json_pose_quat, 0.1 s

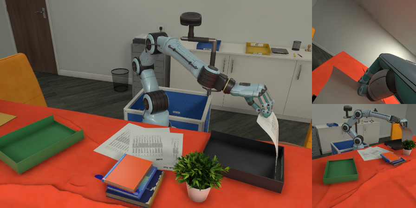R 561 552 266, 5 58 -81, 7 81 58, 0, tips 16 45 149, 26 60 150, 5 61 150, -15 57 145, -33 59 130. Camera 1535 404 730, -86 -27 -44, -30 95 1
{"arm": {"position": [0.561, 0.552, 0.266], "rotation": [0.014, 0.040, 0.951, 0.305], "gripper": 0.000, "thumb": [0.016, 0.045, 0.149], "index": [0.026, 0.060, 0.150], "middle": [0.005, 0.061, 0.150], "ring": [-0.015, 0.057, 0.145], "little": [-0.033, 0.059, 0.130]}}

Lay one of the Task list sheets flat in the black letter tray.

{"arm": {"position": [0.556, 0.513, 0.240], "rotation": [0.012, 0.041, 0.946, 0.320], "thumb": [0.018, 0.053, 0.146], "index": [0.025, 0.056, 0.148], "middle": [0.005, 0.059, 0.148]}}
